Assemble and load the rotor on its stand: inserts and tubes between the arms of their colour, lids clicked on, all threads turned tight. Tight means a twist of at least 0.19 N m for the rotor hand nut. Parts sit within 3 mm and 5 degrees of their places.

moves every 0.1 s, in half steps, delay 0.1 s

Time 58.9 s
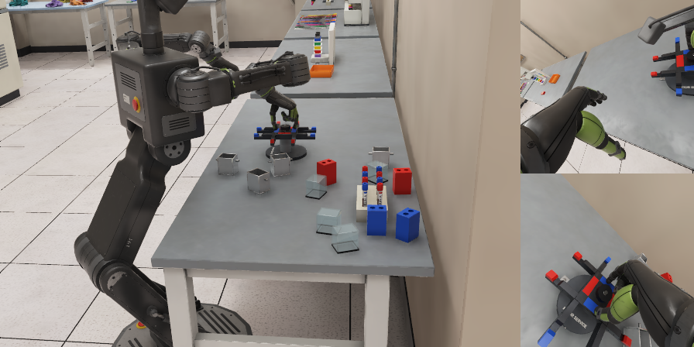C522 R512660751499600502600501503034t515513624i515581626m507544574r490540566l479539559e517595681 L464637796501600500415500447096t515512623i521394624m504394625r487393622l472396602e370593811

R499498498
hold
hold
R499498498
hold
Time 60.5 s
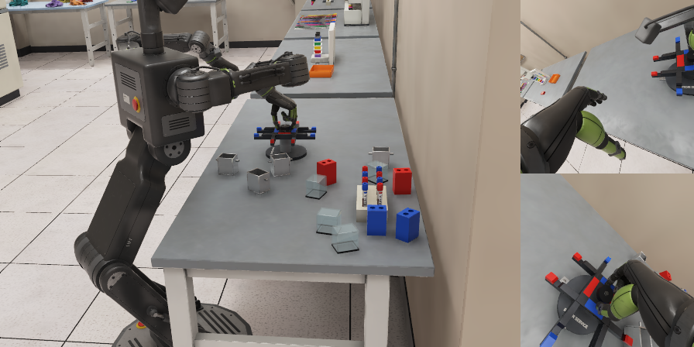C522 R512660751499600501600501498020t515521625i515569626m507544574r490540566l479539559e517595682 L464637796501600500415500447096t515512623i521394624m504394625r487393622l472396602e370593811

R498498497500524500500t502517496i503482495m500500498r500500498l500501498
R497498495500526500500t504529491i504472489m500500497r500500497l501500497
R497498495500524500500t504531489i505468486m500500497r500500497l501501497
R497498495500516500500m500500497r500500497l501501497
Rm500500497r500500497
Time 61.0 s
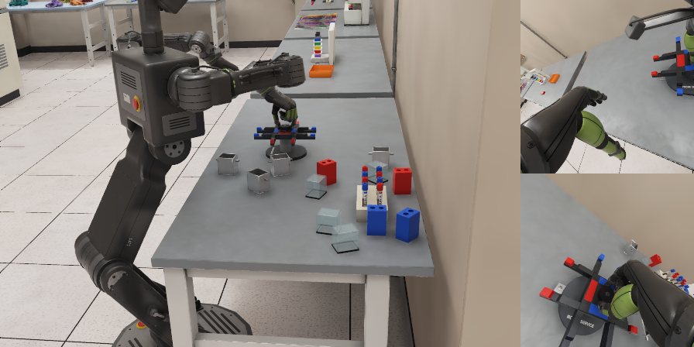C522 R513660752499600502597501475016t513524624i515567625m507544571r490540563l479539557e514597687 L464637796500600499415500447096t515512623i521394624m504394625r487393622l472396602e370593811

Rt507530489m500500497r500500497l500500498
Ri506470487m500500497r500500497l500500498
R498498497500500500500
Rt507530489m500500497r500501497l500501498
hold
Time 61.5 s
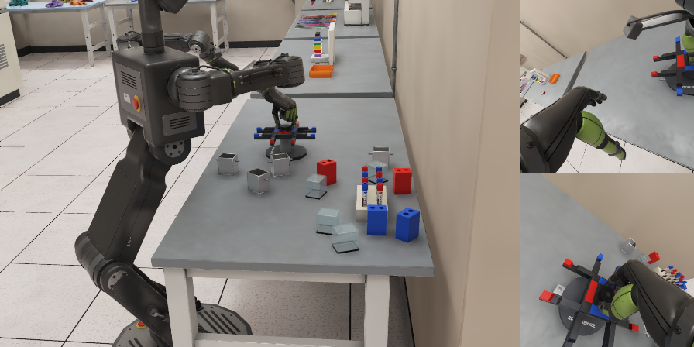C522 R513660752499600502596501473015t513525624i515567625m507544567r490540559l479540553e514597687 L464637796501600500415500447096t515512623i521394624m504394625r487393622l472396602e370593811

Rm500500497
R499498498500500500500t507530490m500501498r499501499l500501499
hold
hold
Rr500502499
hold
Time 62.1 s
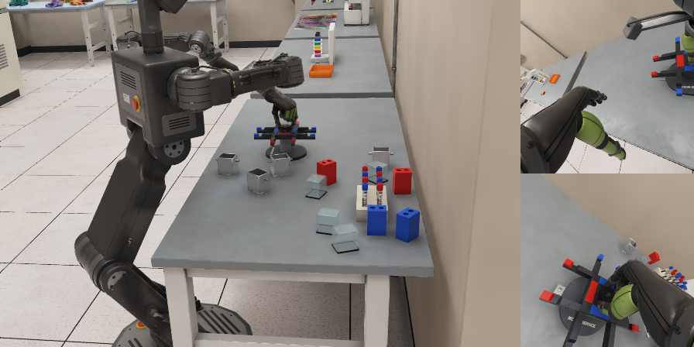C522 R513660752499600502596501473016t514525624i515566625m507545563r490543556l478542551e513597687 L464637796501600500415500447096t515512623i521394624m504394625r487393622l472396602e370593811

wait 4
Rt504517496i503483495
Rt500502500i500498500
Rt500498500i500502500
Rt500496500i500503500
Rt500491500i500508500m500499502r500499502l500499501
Rt501489500i500513500m500499506r500498503l501498503
Rt501493500i500510500r500498507l501498506
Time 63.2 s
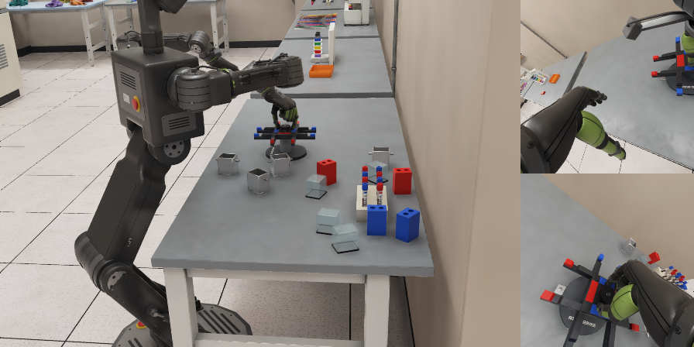C522 R513660752499600502596501473026t514518624i515574626m507544564r490543557l478541552e513597687 L464637796501600500415500447096t515512623i521394624m504394625r487393622l472396602e370593811

Ri500504500m499500506r500500504l500500504
Rm499500505r500500503l500500502
R501498497m500500505r500500502l500500502
hold
Rr500500502
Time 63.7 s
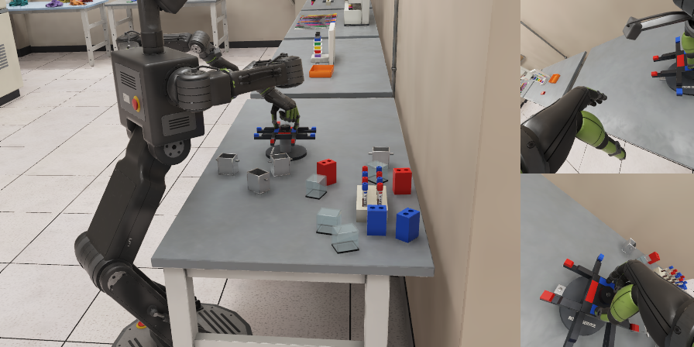C522 R513660752499600502596501473034t515513624i515581626m506544573r490541563l478540557e513597687 L464637796501600500415500447096t515512623i521394624m504394625r487393622l472396602e370593811

R499498496500486500500l500500501
R497496492500454500500r500499501
R496496491500446500500r500499501l501500501
R497496492500470500500r500499501
R498496497500492500500l501499501
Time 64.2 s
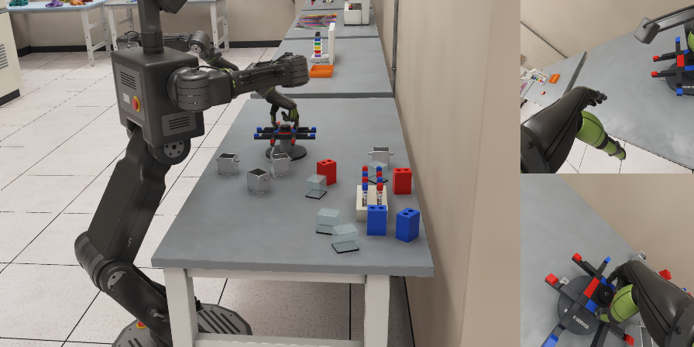C522 R512660751499600502600501500034t515513624i515581626m507544574r490540565l479540559e517596682 L464637796501600500415500447096t515512623i521394624m504394625r487393622l472396602e370593811

R497498499r500500501
hold
hold
Rt500505500i500495500
R499498496500502500500
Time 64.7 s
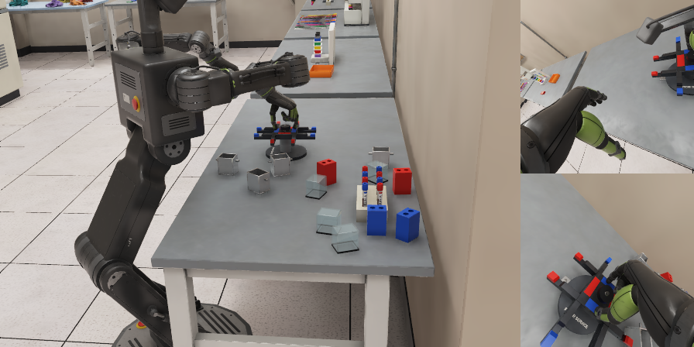C522 R512660752499600501600501502034t515513624i515580626m507544574r490540566l479539560e517595681 L464637796501600500415500447096t515512623i521394624m504394625r487393622l472396602e370593811

Rt500505500i500495500
Rt500504500i500494500
Rt500503500i500494500
R498498497500502500500t500503500i500494500
R498498497500512500500t500504500i500494500
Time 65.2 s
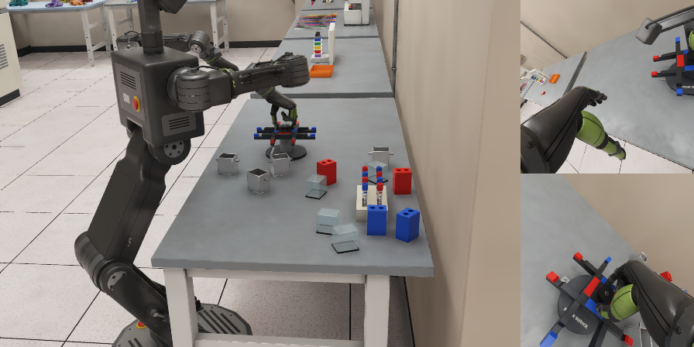C522 R512660751499600501600501501023t515520624i515571626m507544574r490540566l479539560e517596681 L464637796501600500415500447096t515512623i521394624m504394625r487393622l472396602e370593811

R498498497500522500500t500504500i500498500
R498498497500524500500t500504500
R498500497500526500500t501500500i500496499e489502519
R499500496500526500500t501511498i502483496m500500499r500500498l500500499
R498498494500524500500t502523493i504473491m500500497r500500497l500500497
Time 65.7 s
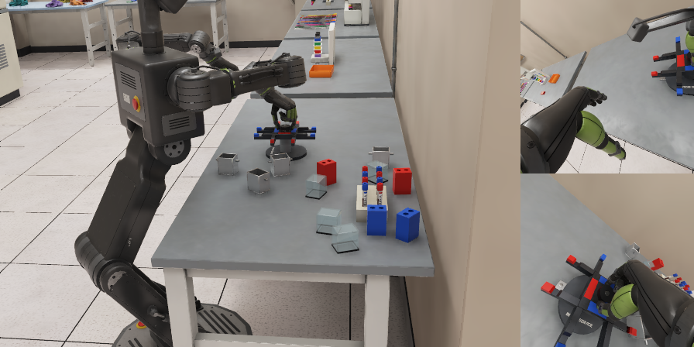C522 R512660752499600501598501480019t515523624i515570626m507544574r490540566l479539560e515597685 L464637796501600500415500447096t515512623i521394624m504394625r487393622l472396602e370593811

R496498493500514500500t503531489i505466486r500500497l501500497
Rm500500497r500500497
Rm500500497r500500497l501501497
R497498495m500500497r500500497
R497498495501504502500m500500497r500500497l500500498
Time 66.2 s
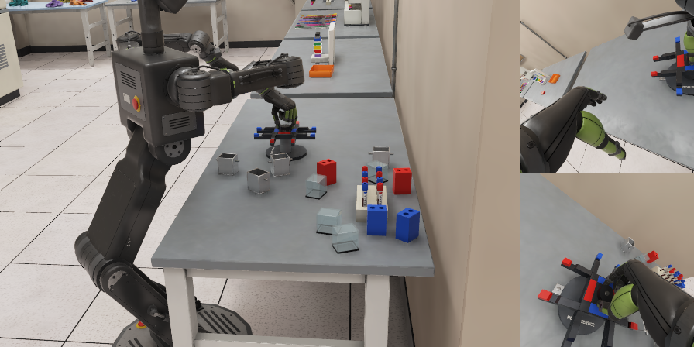C522 R512660751500600502596501471015t516526624i519567626m507544569r490540561l479539555e514597687 L464637796501600500415500447096t515512623i521394624m504394625r487393622l472396602e370593811

R497498495501528502500t504529489m500500497r500500497l500500498
R497498495498554501500
R495498496498564501500i501468486m500500497r500501498l500501498
R494498494500562500500t509529490m500500497e469514537
R497496495500484500500e504494495
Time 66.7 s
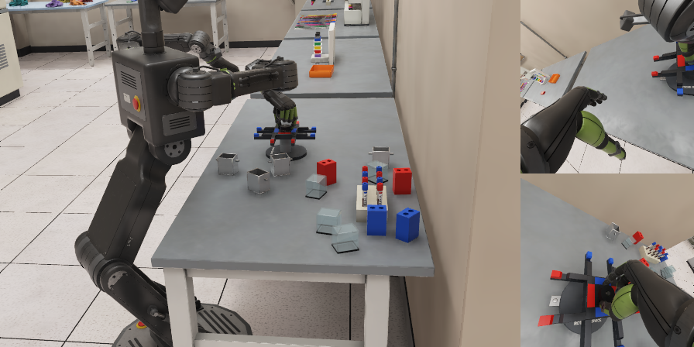C522 R513660752500600501578501437014t509527623i519567626m507544565r491540558l479540552e509601693 L464637796500600500415500447096t515512623i521394624m504394625r487393622l472396602e370593811

Rt513529490m500501498r499501499l500501499
hold
hold
Rt508530489i505469487r500502499
R497498499500504500500
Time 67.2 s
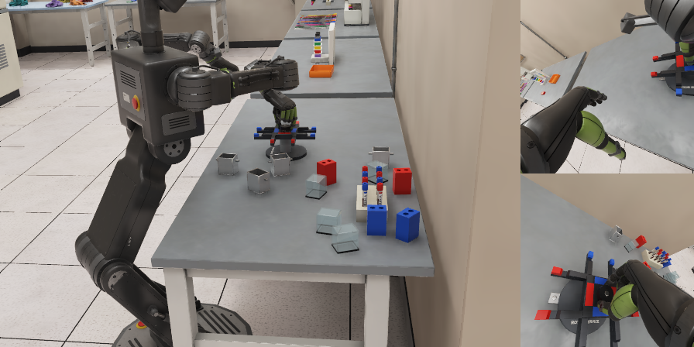C522 R513660751500600501585501448016t514526624i516567625m507545562r490542557l478541551e510600691 L464637796501600500415500447096t515512623i521394624m504394625r487393622l472396602e370593810

R496498498500516500500
R493498497501528502500
R493498497501530502500
R494498499500526500500
R494498499500516500500
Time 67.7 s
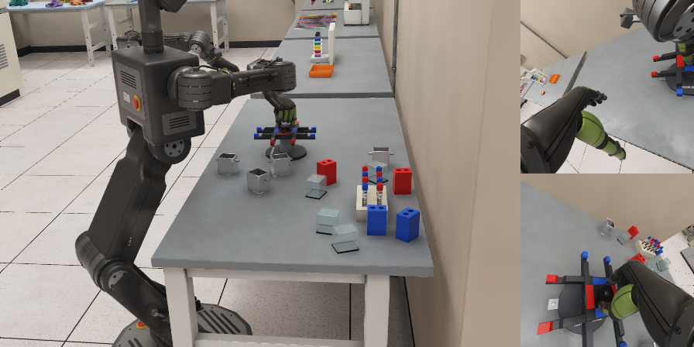C522 R513660751500600501575501433015t512526624i515567625m507545562r490543556l478541551e508602694 L464637796500600500415500447096t515512623i521394624m504394625r487393622l472396602e370593811

hold
Rt513530489
hold
Rt509520494i503479493
R494496499t502505499i501495499
Rt500498500i500501500
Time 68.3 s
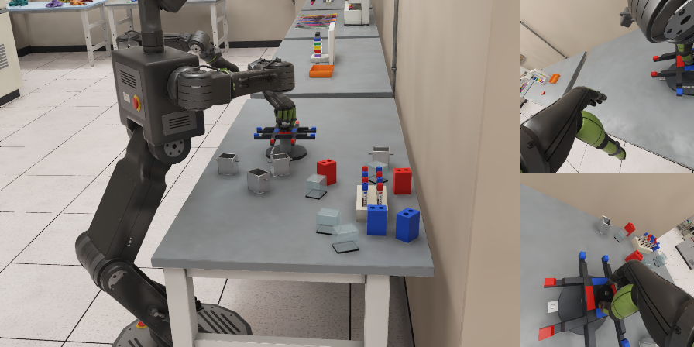C522 R513660751500600501572501430015t512526624i515568625m507545562r490543556l478541551e507602695 L464637796501600500415500447096t515512623i521394624m504394625r487393622l472396602e370593810

Rt500496500i500503500
Rt500492500i500505500m500500501r500499501l500500501
Rt501489500i500509499m500499505r500497503l500500503
R499494496t502493500i500509499m500498507r500498506l500499503
R501486497t502497501i500504500m500498508r500499506l501498505
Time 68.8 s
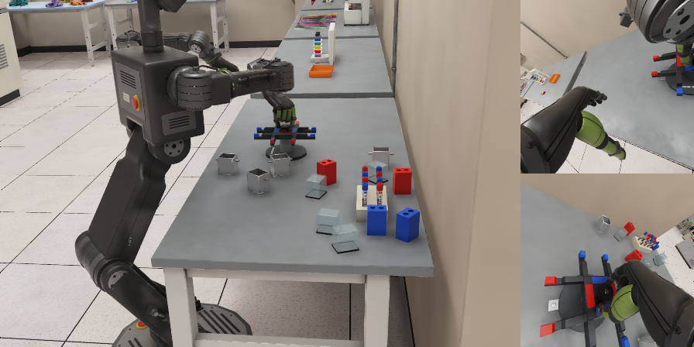C522 R512660752500600501571501430027t512518624i515576625m507545564r490542557l478541552e507602695 L464637796501600500415500447096t515512623i521394624m504394625r487393622l472396602e370593811

R501476497t502500501i500499501m499500506r500500503l500499503e499480503
R501468497m499501504r500500502l500500503e499470503
R499470496t501500500i500498500r500500502l500500502e499472503
R499482496
Rm500500501r500500502l500500501
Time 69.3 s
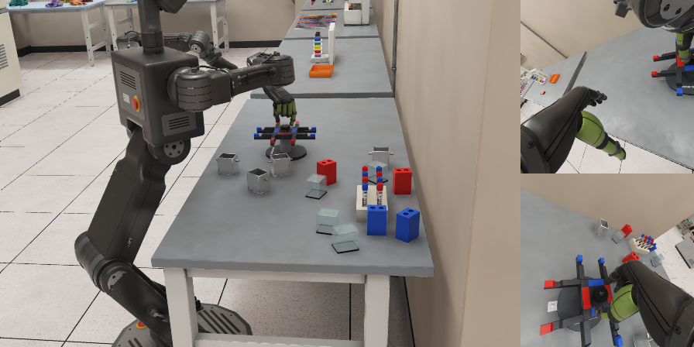C522 R512654752500600501571501430031t515515625i515579626m506544573r490540564l478540558e507597695 L464637796501600500415500447096t515512623i521394624m504394625r487393622l472396602e370593811

Rr500500502l501500501
hold
Ri500501500
Rt500496501i501506501m500500507
Rt500487501i501515501m499506525
Rt500479500i507522500m499531545
Rt501478498i506520498m499554541
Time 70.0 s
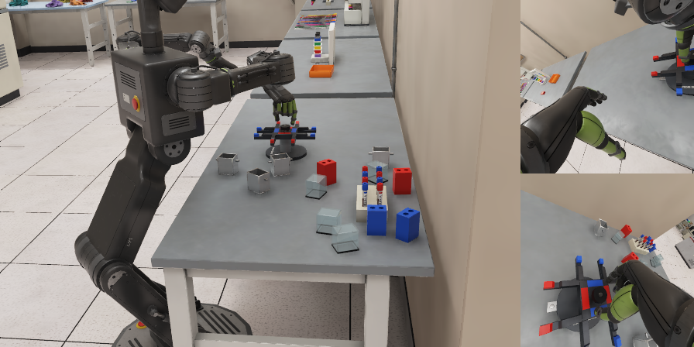C522 R512654751500600501571501430040t515510625i515586627m506544585r490540566l479540559e507596695 L464637796501600500415500447096t515512623i521394624m504394625r487393622l472396602e370593811

Ri507511497m500549523
Rm503533504
Rm502515499
Ri500501500
R497496492500494500500t500507501i500488501m500490500
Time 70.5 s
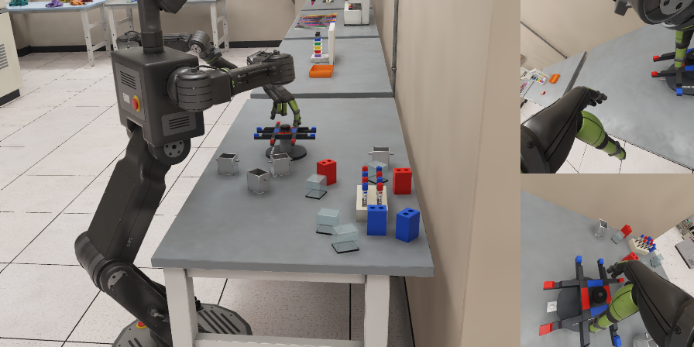C522 R512654751500600501571501430096t515488623i524605624m506604625r490540566l479540559e507597695 L464637796501600500415500447096t515512623i521394624m504394625r487393622l472396602e370593811

R491496475500476500500t500511501i500483501m500487500
R487496458500456500500t499515501i500486501m500487501e536474453
R486496449500442500500t499511500i500494500m500495500e542468439
R485496448500436500500t500504500i500497500m500495500e539476436
R484496450500434500500t500502500m500498500e537482433
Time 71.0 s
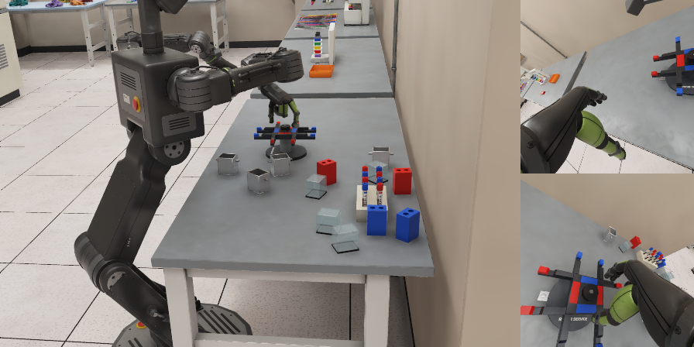C522 R510653744500600501589501454072t515503625i524589625m506591626r490540566l479540559e514592686 L464637796500600500415500447096t515512623i521394624m504394625r487393622l472396602e370594811

R485498455498436501500t501511500i500494500m500494500r500500498l500500499e531478434
R486498457498434501500t500503500i500498500m500499500r500499500l500499501
R487498458498434501500t500499500i500501500m500499500r500500501
R487498458500434500500r500500501l500500501
R487498458500436500500i500502500
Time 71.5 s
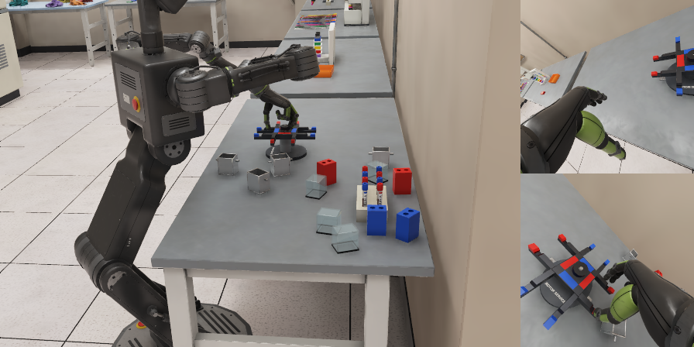C522 R506653732499600500599501516062t515509625i524585625m506587625r490540566l479539560e524587666 L464637796501600500415500447096t515512623i521394624m504394625r487393622l472396602e370593811

R488498460500436500500e516490411
R489498462499436503500e509490408
R489500464498434501500e505496409
R489498464500434500500e500498405
R489498464501436502500e494498406
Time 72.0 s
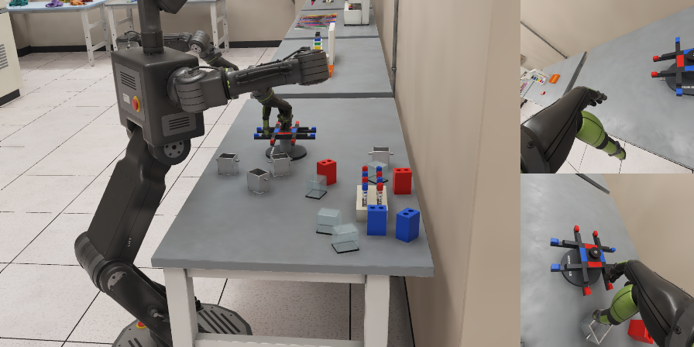C522 R503653722499600500570501571066t515506625i524587625m506587625r490540566l479539560e527585642 L464637796501600500415500447096t515512623i521394624m504394625r487393622l472396602e370593811

R490498463501434502500e486496413
R489500462500434500500e482492425
R489500464500434500500
R488498467500436500500
R491498468500438500500
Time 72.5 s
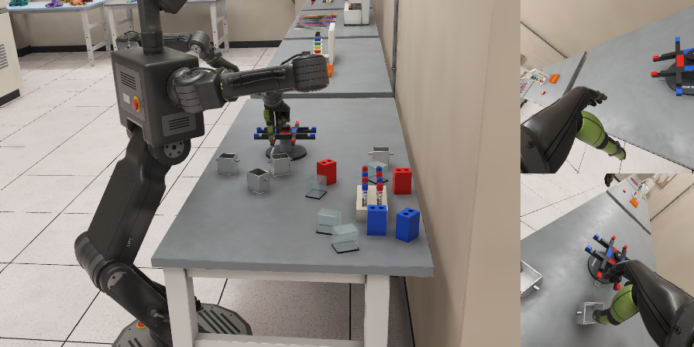C522 R500653712499600499515501599066t515506625i524587625m506587625r490540566l479539560e524583620 L464637796500600500415500447096t515512623i521394624m504394625r487393622l472396602e370593810

R491500468500438500500
R492498469500438500500e494516480
R488500467500436500500
R487500465501434502500
R487500465499434503500
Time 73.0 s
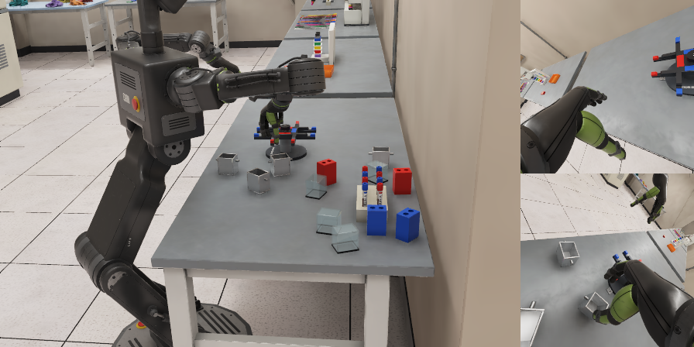C522 R498653704500600499457500590066t515506625i524587625m506587625r490540566l479539560e522585612 L464637796501600500415500447096t515512623i521394624m504394625r487393622l472396602e370593811

R486500464498434501500
R486502464500432500500
R486502464500432500500e509506521
R488502463500434500500e509502525
R488502463500434500500e509502525
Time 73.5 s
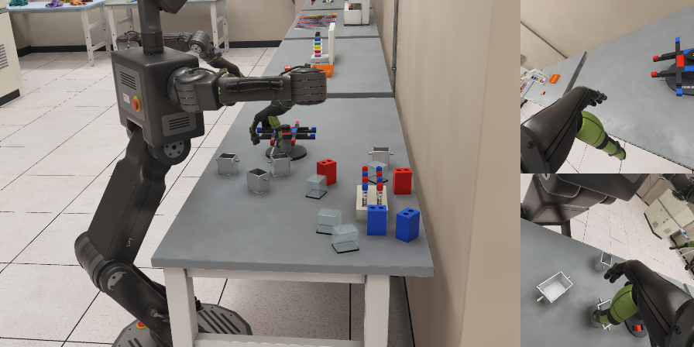C522 R495654694499600499412500547066t515506625i524587625m506587625r490540566l479539560e523590614 L464637796500600500415500447096t515512623i521394624m504394625r487393622l472396602e370593811

R487504461500434500500e509502525
R485508459500434500500e509502528
R485508459500434500500
R486512457498434501500
R486516457498434501500
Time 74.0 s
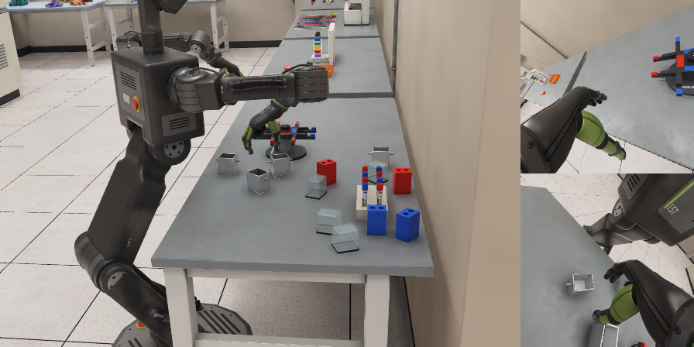C522 R492656683500600500401500485066t515506625i524587625m506587625r490540566l479539560e525591620 L464637796501600500415500447096t515512623i521394624m504394625r487393622l472396602e370593810

R486522457499436498500e506506524
R487528465499444498500e508504526
R491532475500456500500e506512527
R496522486498474501500
hold
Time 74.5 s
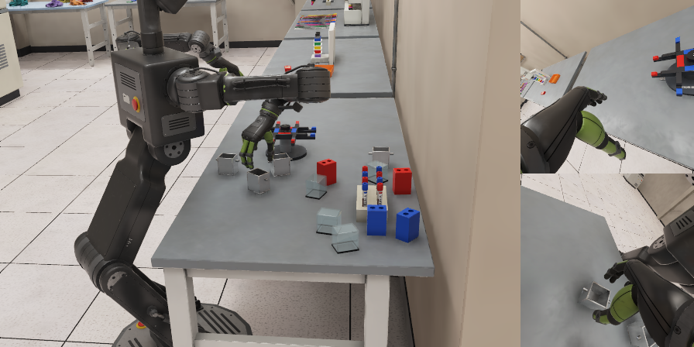C522 R489663673501600499424500435066t515506625i524587625m506587625r490540566l479539560e527593626 L464637796501600500415500447096t515512623i521394624m504394625r487393622l472396602e370593810

hold
hold
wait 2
R497498499
hold
hold
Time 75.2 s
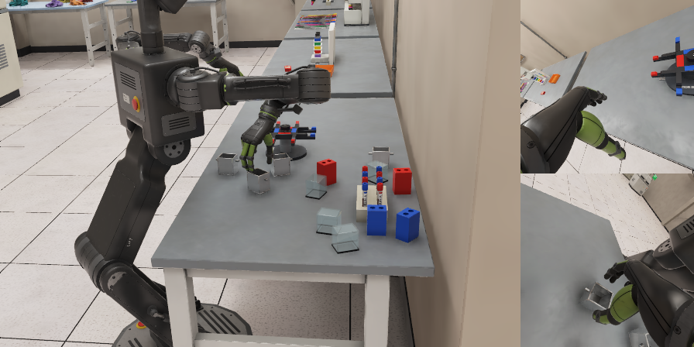C522 R489664673500600498426499432066t515506625i524587625m506587625r490540566l479539560e527594627 L464637796501600500415500447096t515512623i521394624m504394625r487393622l472396602e370593810

R499500498
hold
R499500498t500504500i500495500m500495500
R497508502502500499500i500494500
R495520503503502501500t500504500m500495500
R497530502t500504500i500495500m500495500
R497534499t500504500i500495500m500495500
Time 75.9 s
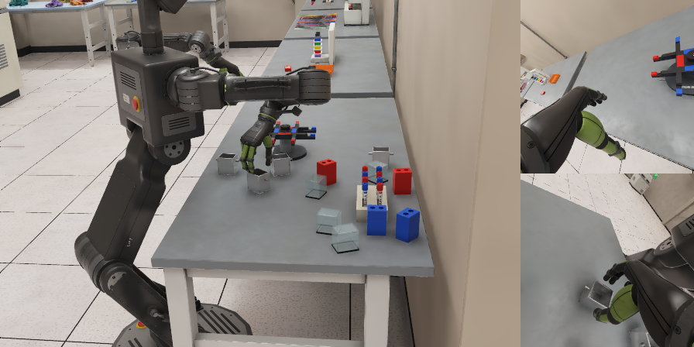C522 R488666674500600499426500433057t515510625i524582625m506582625r490540566l479539560e527595628 L464637796501600500415500447096t515512623i521394624m504394625r487393622l472396602e370593810

R499522498t500504500i500495500m500495500
R499508498t500504500i500501500m500495500
Rt500504500m500495500
Rt500504500m500495500
Rt499500500m500499500
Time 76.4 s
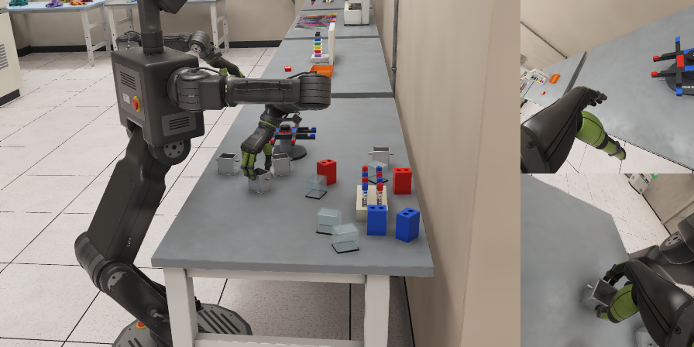C522 R488671674500600499426499433046t515516625i524579625m506575626r490540566l479539560e527598629 L464637796501600500415500447096t515512623i521394624m504394625r487393622l472396602e370593811

Rt500508499i500496500m500497499r500500499l500500499
Rt501517497i499491499m500493497r500500497l500500497
Rt502524494i499488498m500489496l501500497
Rt501521495m500488496r500500497
R499496498t501522495i499489499m500485496r500500497l501501498
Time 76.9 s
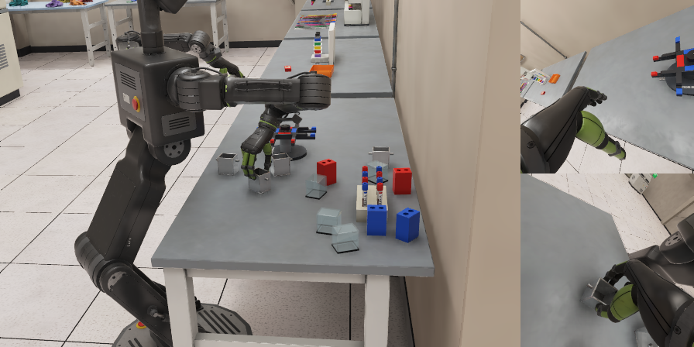C522 R488671674500600500426500433041t516519624i523575625m506575625r490540564l479539557e527598629 L464637796501600500415500447096t515512623i521394624m504394625r487393622l472396602e370593810

R499480498500502500500r500500497l500500498
R500458500499506498500r500500497l500500498
R500434514499512498500i499490498m499486496r500500497l500500498e499464498
R501418531499518498500e499452510
R501416559496524498500r500501497l500501498
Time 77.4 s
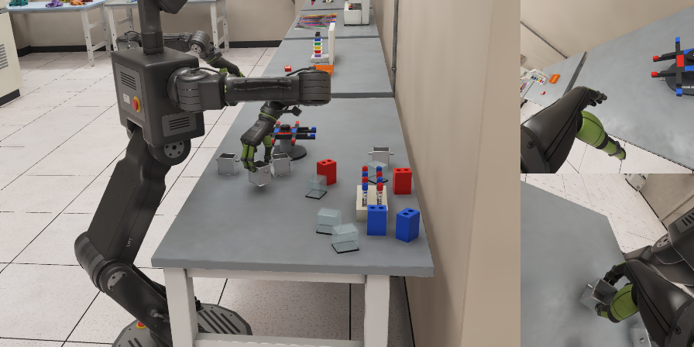C522 R488663675500600499422500437040t516519624i523575626m507574625r490540560l479540554e527594628 L464637796501600500415500447096t515512623i521394624m504394625r487393622l472396602e370594811

R503424589495532496500
R504444609493536497500e503472582
R505460621494538499500r499501499l500501499e498476592
R504478624496540498500e493490595
R505490625496542498500e488502596
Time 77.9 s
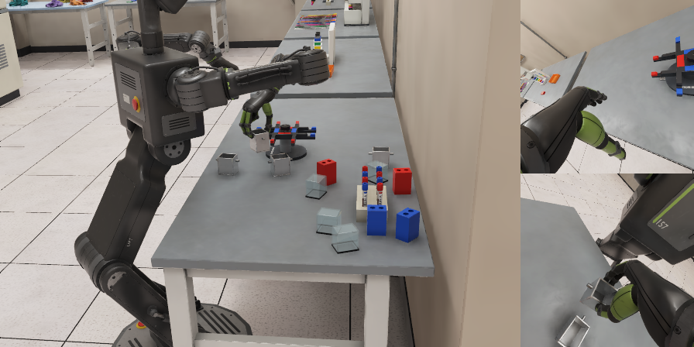C522 R489645700501600493407499462040t516519624i523574625m506574625r490541557l478541552e527584646 L464637796500600500415500447096t515512623i521394624m504394625r487393622l472396602e370593811

R506496623494540499500t500523495r500502499e482508597
R507500624494538499500e475510597
R505502618496534498500e471520591
R505502607499530498500e470530582
R505502592499524498500
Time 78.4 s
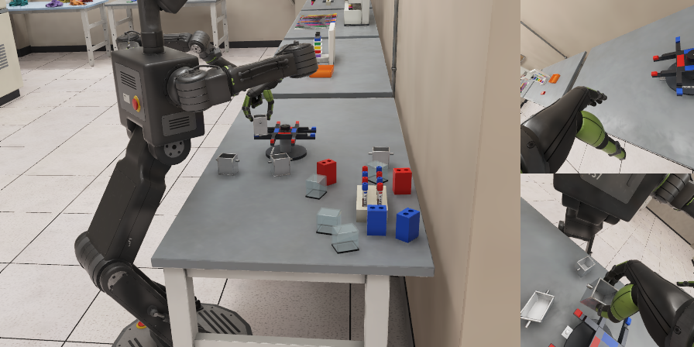C522 R490644735499599487400498498040t515518624i523574625m506574625r490543556l478542551e521586673 L464637796500600500415500447096t515512623i521394624m504394625r487393622l472396602e370593811

R506502575499518498500
R504504554499512498500
R502506537502506499500
R502504518502502499500
hold
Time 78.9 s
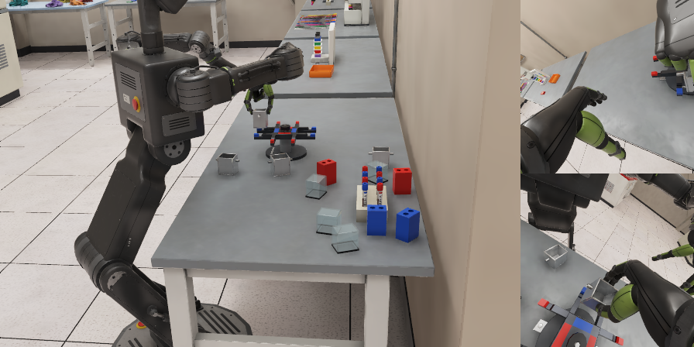C522 R490645755496599485401498514040t515518624i523574625m506574625r490543556l478542551e512592688 L464637796501600500415500447096t515512623i521394624m504394625r487393622l472396602e370593811

hold
hold
hold
hold
R498504494
R500510493501498502500
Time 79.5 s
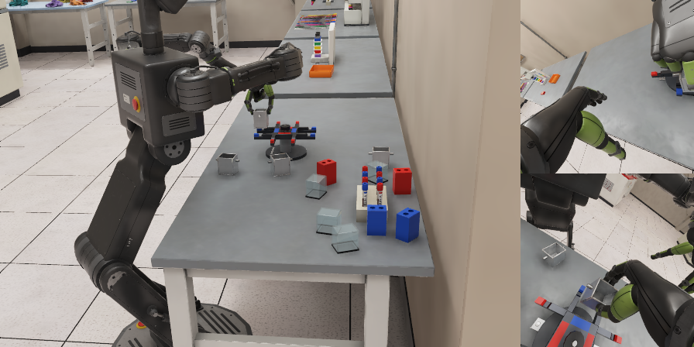C522 R491646756497599485401499514040t515518624i523574625m506574625r490543556l478542551e512592689 L464637796501600500415500447096t515512623i521394624m504394625r487393622l472396602e370593811

R500510493
R501508497
R500506500
R498504501503500501500e498516501
R497504492513500498500e516524477 Le498502501
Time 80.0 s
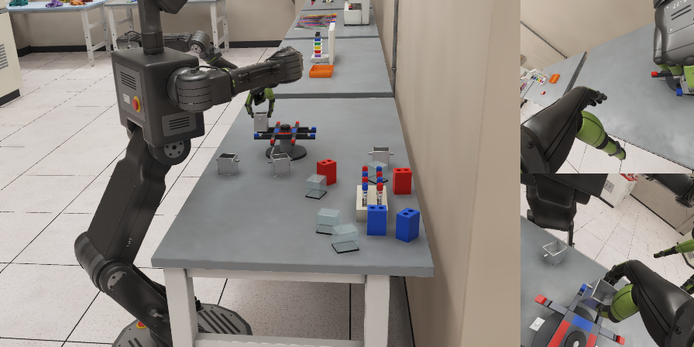C522 R491649755496599486401498513040t515518624i523574625m506574625r490543556l478542551e512594689 L464637796501600500415500447096t515512623i521394624m504394625r487393622l472396602e370593811

R497508485521500496500
R499518484519500497500
R497528485512500500500
R497534492
R498536497
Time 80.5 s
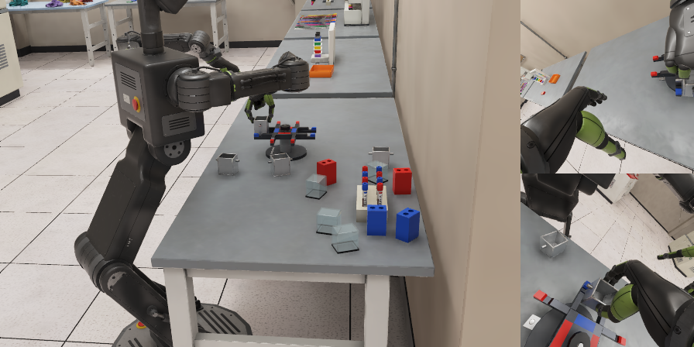C522 R491654753498600499401498513040t515518624i523574625m506574625r490543556l478542551e518599681 L464637796501600500415500447096t515512623i521394624m504394625r487393622l472396602e370594811

R498532497
R499526496
R499514496
hold
hold
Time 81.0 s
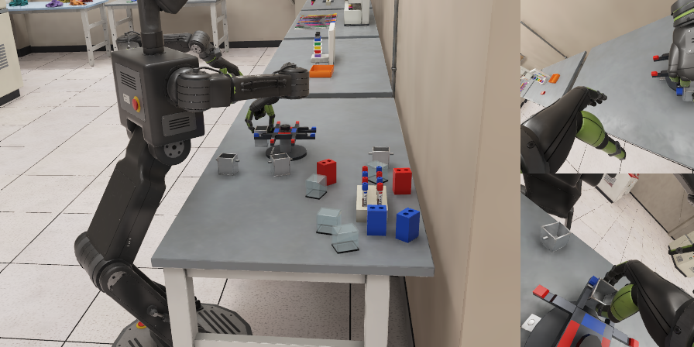C522 R491662753497600499401498513040t515518624i523574625m506574625r490543556l478542551e517604681 L464637796501600500415500447096t515512623i521394624m504394625r487393622l472396602e370594811

hold
Rt502518497i500493499m500490497
R501496497t500506499i500498499m500496499
Rt500499500i500501500m500501500
R498494497t500497500i500503500m500503500
R499478496500502500500t500495500i500505500m500505500e502482499
R503462486500506500500t500488500i500513500m500514500r500498504l500499502
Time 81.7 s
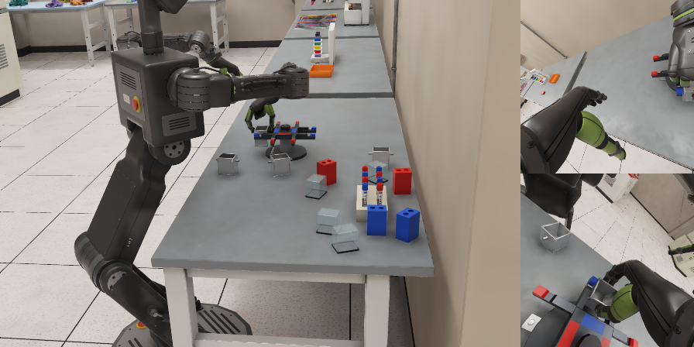C522 R490662753497600499401498513045t515516625i523576625m506576626r490543556l478542551e517604681 L464637796501600500415500447096t515512623i521394624m504394625r487393622l472396602e370594811

R512462456500522500500t500490500i500510500m500511500l501498505
R521468426500542500500t500495500r500498507l500499504
R528480410502556499500m500501500r500500504e544474366
R529490405502564499500r500500503l500500502e530474359
R525496410500566500500r500500502e514476364
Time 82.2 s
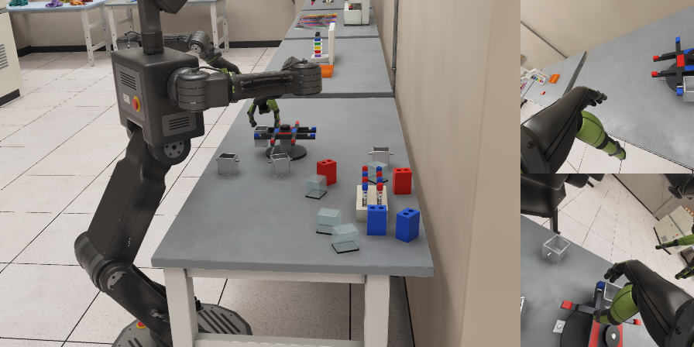C522 R495654740498600500409498541066t515506625i524587625m506588626r490541562l478540556e526597659 L464637796501600500415500447096t515512623i521394624m504394625r487393622l472396602e370593811

R523498414498566501500r500499503e500474376
R523504414498566501500r500500502l500500502e489474373
R524510413500564500500e479480380
R521522419500556500500r500500501e474490402
R517530431498548501500l501500501
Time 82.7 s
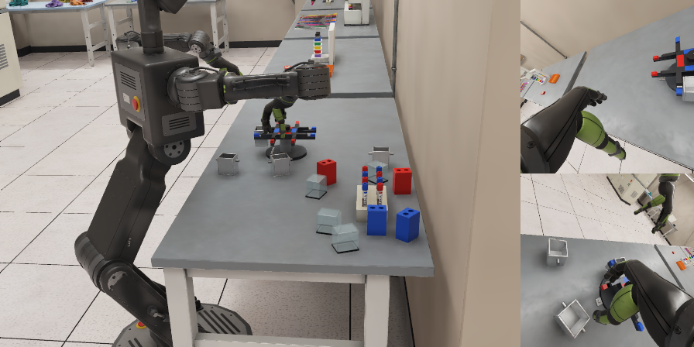C522 R503655716499600501451499587066t515506625i524587625m506588626r490541566l478540558e526590623 L464637796501600500415500447096t515512623i521394624m504394625r487393622l472396602e370593810

R509536456498534501500
R505534478500522500500l501499501
R501522490
R498506497
hold
